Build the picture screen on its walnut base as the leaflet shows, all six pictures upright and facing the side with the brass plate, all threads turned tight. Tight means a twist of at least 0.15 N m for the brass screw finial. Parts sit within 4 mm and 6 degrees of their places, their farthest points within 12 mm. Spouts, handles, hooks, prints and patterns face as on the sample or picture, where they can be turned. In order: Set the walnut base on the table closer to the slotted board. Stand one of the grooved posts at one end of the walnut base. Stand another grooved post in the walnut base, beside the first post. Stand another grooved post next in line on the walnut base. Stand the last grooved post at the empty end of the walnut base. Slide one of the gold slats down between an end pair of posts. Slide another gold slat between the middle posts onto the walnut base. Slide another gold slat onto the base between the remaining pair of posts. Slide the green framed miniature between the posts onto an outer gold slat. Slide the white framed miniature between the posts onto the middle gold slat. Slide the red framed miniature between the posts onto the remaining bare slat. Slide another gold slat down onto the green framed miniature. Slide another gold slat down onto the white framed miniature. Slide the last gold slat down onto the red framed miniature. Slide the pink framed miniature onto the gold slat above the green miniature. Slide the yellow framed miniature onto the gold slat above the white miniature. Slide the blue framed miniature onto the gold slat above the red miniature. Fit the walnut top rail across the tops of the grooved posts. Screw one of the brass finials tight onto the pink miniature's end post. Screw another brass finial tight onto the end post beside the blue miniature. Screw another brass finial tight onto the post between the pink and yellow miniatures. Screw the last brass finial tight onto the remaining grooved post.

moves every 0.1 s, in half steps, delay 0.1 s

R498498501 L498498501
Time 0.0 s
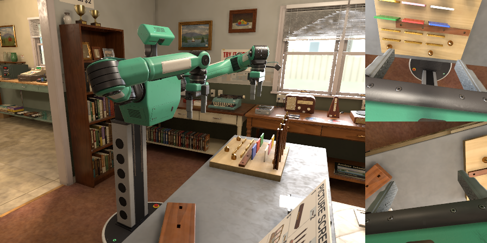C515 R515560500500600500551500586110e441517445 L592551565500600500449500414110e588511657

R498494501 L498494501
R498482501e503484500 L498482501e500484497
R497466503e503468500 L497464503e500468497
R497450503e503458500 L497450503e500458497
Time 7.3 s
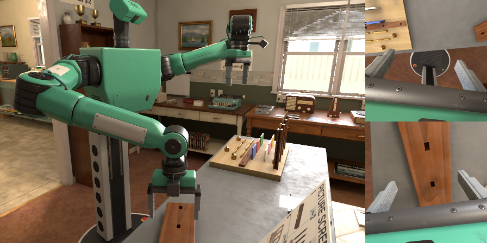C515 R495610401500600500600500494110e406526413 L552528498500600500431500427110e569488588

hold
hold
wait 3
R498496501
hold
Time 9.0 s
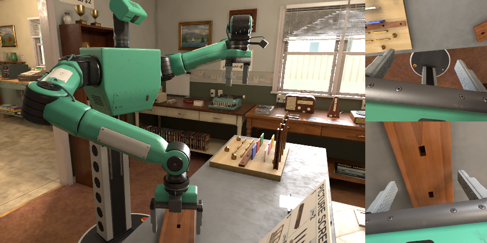C515 R497622401501600499600499494110e410533414 L552528498500600500431500427110e569488588

R499528503
R498526501
R499526503
R501522502
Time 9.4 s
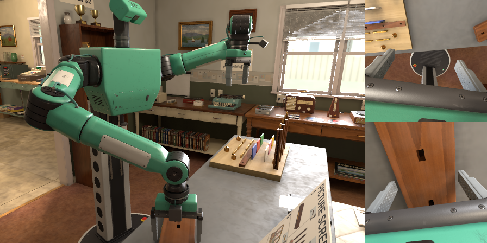C515 R497628401501600499600499494110e411536415 L552528498500600500431500427110e569488588

R501520502
R498510501
hold
hold
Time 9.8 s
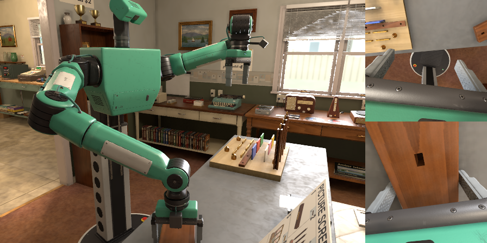C515 R497632401501600499600499494110e412538415 L552528498500600500431500427110e569488588

R498498501500500500460
R498498501500500500460
R499498503500500500460
R499498503500500500490
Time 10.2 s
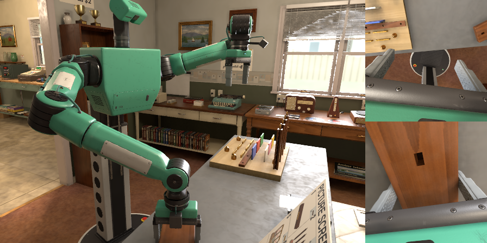C515 R497632401501600499600499494100e412538415 L552528498500600500431500427110e569488588

R499498503500500500490
R499498503500500500490
hold
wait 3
R499480503
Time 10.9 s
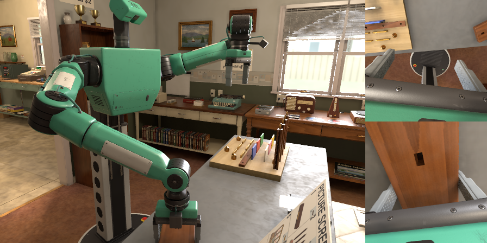C515 R497632401501600499600499494100e412538416 L552528498500600500431500427110e569488588

R497460503
R501438504
R505426511497502499500
R516422537497506499500
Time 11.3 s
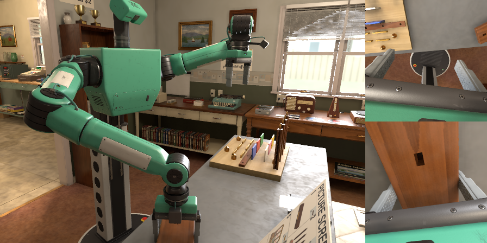C515 R497627401501600499600499494100e410536415 L552528497500600500431500427110e569488589

R527436561500508500500
R540460582502512499500e540486508
R547480596502514499500e555500514
R549486604502516499500e558502518
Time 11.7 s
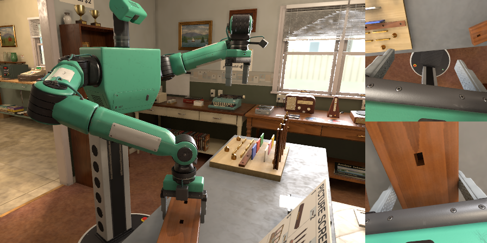C515 R503619414501600498599499485100e413531415 L552527497500600500431500427110e569487589

R545484605502514499500e563506520
R545484605502514499500e562504523
R545484605502514499500e563508526
R545486603502514499500e568508531
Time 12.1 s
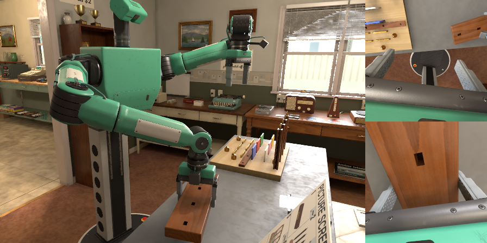C515 R514618438500600499596500470100e428532420 L552528498500600500431500427110e569487589

R545486603502514499500e570508535
R542486596502512499500e566508536
R538486587501512497500e557512535
R529490573499510498500e550510533
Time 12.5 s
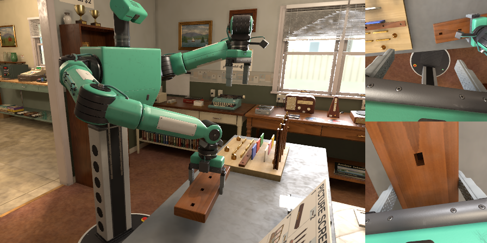C515 R523618456500600500592500461100e438534425 L553528498500600500431500427110e569487589

R522498558500508500500e543510531
R519512547502506499500e536516529
R514524538502504499500e532524528
R505530524500502500500e519526521
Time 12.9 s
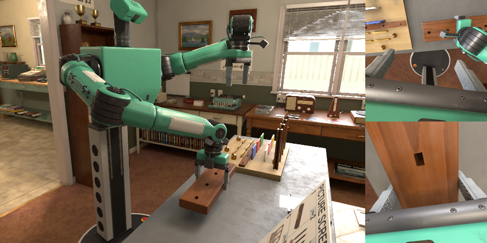C515 R528622468500600500589500455100e446537432 L553528498500600500431500427110e569487589

R500528508e514526517
R496520499e507520510
R496510499e506508506
R496504501e506508506
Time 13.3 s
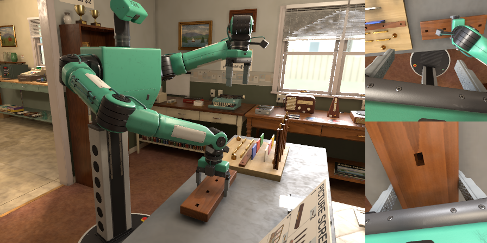C515 R529630470499600500589501454100e449542435 L553528498499600500431500427110e569487589

R497502503e506508506
R496496501e503504503
Re503500501
hold
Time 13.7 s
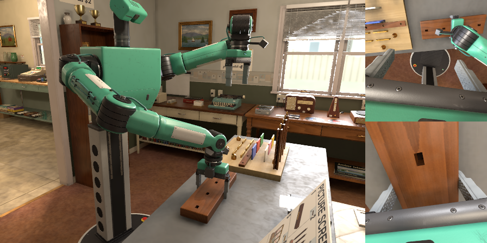C515 R529632470500600499589500455100e449543436 L552528498500600500431500427110e569487589

hold
R498486501500498500500
hold
hold
R496486501500500500500
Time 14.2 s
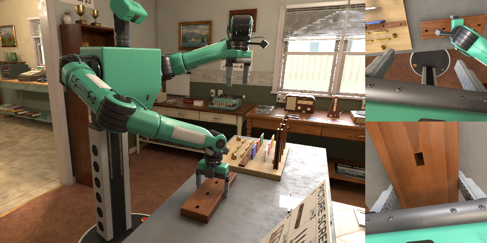C515 R529632470500600499589499455100e449543436 L553528498499600500431500427110e569487589

R496498501500502500510
hold
hold
R496502499500500500500
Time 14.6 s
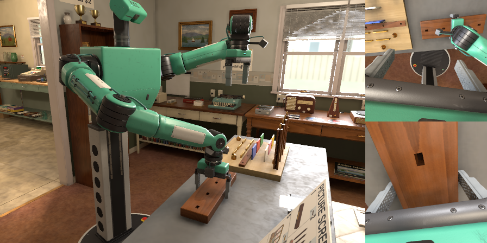C515 R529631470500600499589499454110e449543436 L552528498500600500431500427110e569487589

R497502499
R496486499503500501500
R494466502
R496446501
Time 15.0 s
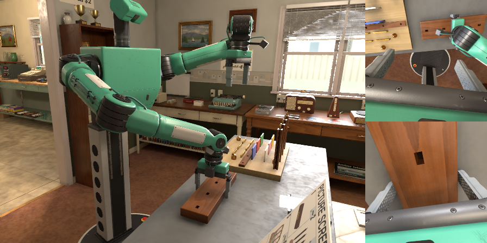C515 R529630470500600500589500454110e449543435 L553528498499600500431500427110e569487588

R496434501
R498418501
R498406501
R498394501
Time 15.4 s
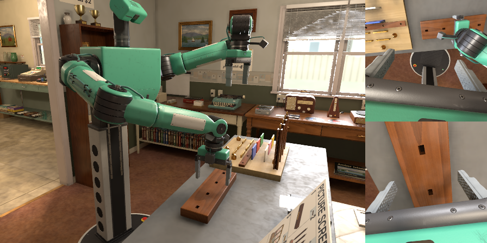C515 R529613470500600500589500454110e448533432 L552528498500600500431500427110e569487589

R496386501
R496384501
R498384501500502500500
R496382499
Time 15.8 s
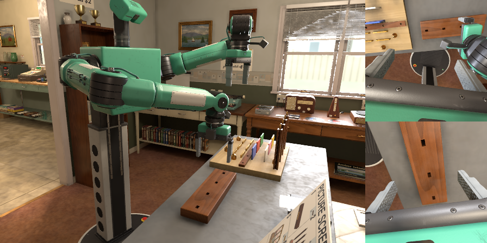C515 R529592470500600500589500454110e446523429 L552528498500600500431500427110e569487589

R491384497
R478390490500504500500
R461400483500510500500
R444418474500514500500e452454475
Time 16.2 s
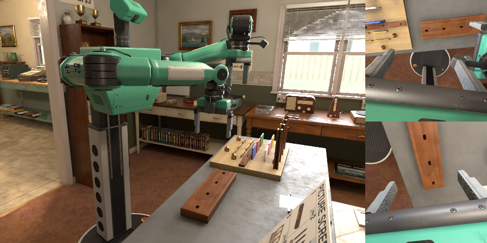C515 R525567468498600499587501450110e442509427 L552526498499600499431498427110e569487589

R436426470503516497500
R427444466506518492500
R416476459505520494500
R413492456503520497500
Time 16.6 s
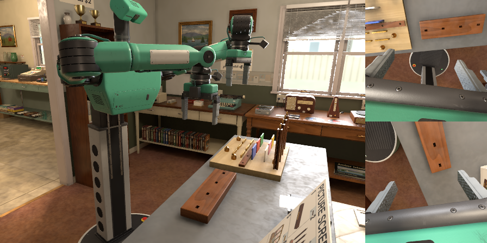C515 R510556461500600499580500439110e426503419 L552528498499600500431499427110e569488589

R413498458502520499500
R414500460502520499500
R414500460500520500500
R416500459501522502500e411500484
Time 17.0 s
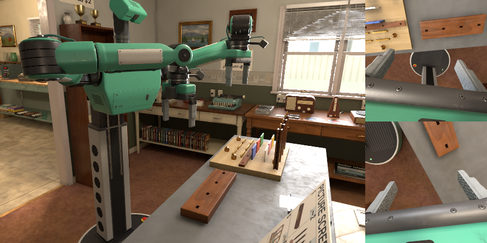C515 R492556451501600500570499428110e406504413 L552528498500600500431500427110e569487589

R416500459501522502500
R414498460500522500500
R414498460500520500500
R416498459501520502500
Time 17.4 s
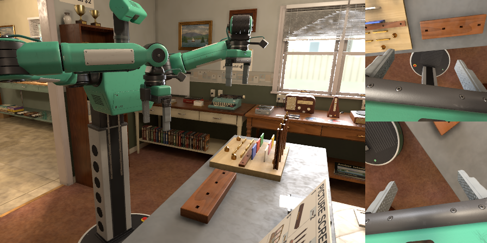C515 R474556442501600500558500418110e386505411 L552528498500600500431500427110e569488588

R416498459501520502500
R416498459498522501500
R414498460498522501500e407506517
R414498460500520500500
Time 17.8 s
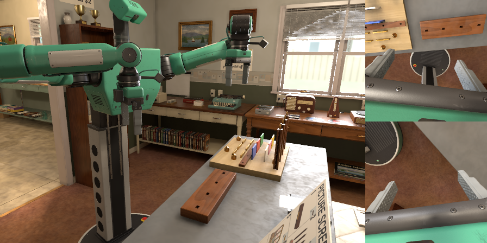C515 R459556434500600500546500411110e370507413 L552528498500600500431500427110e569488588

R417498461501520502500
R417500461501522502500
R419498461500522500500
R424498465500518500500
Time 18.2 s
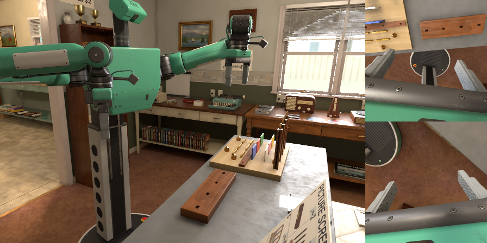C515 R439556424500600500529500404110e346511420 L552528498500600500431500427110e569487588

R434498470498516501500
R454498479498512501500
R469498487501508502500
R484498495501504502500
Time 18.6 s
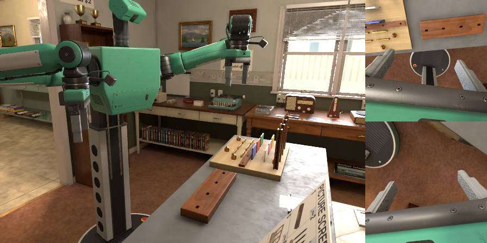C515 R428556419500600500521500402110e336513426 L552528498500600500431500427110e569487588

hold
hold
hold
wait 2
R501498504
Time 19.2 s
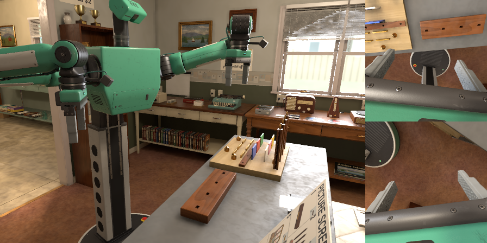C515 R427556419500600500520500402110e335513426 L552528497500600500431500427110e569487588

hold
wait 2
L499500503
L494500500497498505500
L484502495495496510500
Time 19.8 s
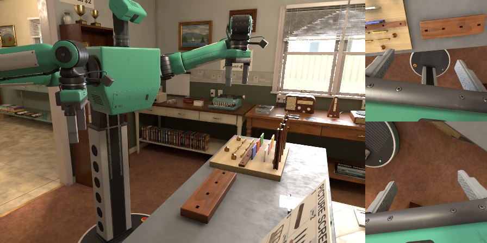C515 R427556419500600500520500402110e335513426 L551528497498600500432499427110e569488588

L476504489492494515500e501506497
L468506485491492519500e499502498
L460506479487488527500e501506497
L452502473485484534500e504512499
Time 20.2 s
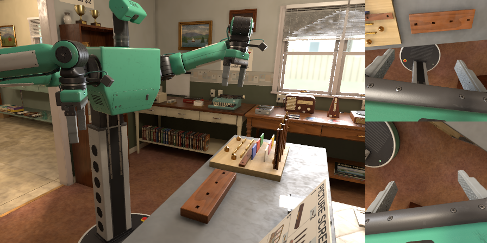C515 R427556419500600500520500402110e335513426 L546529494487599494436487424110e569488588

L446498467485480540500e504512499
L440490462485476545500e504514499
L439482458485472551500e504516501
L441470453484466557500e504512505
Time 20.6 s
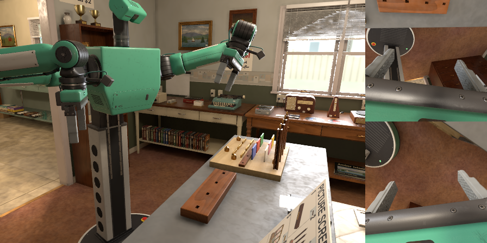C515 R427556419500600500520500402110e335513426 L534528486461590480456463418110e570490589

L446460448486460563500e505518503
L455448443490456568500e505520503
L470438436494450573500e505520503
L489430432495444579500e506520505
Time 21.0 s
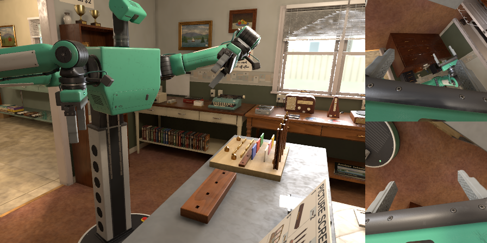C515 R427556419500600500520500402110e335513426 L524519474434562458504447415110e570493590

L512428431501442584500e506524506
L539432431505438589500e506526505
L569442432510434593500e506526505
L597458436515430596500e506526506
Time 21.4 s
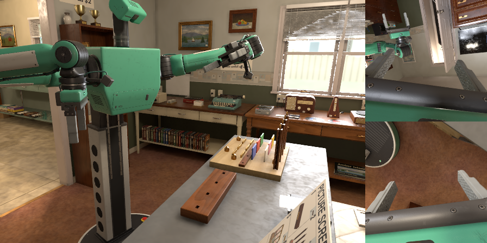C515 R427556419500600500520500402110e335513426 L528505458434521428566472431110e571497591

L621480443520430598500e506528505
L639508455523428600500e504524507
L650538470527426600500
L654568490531426599500
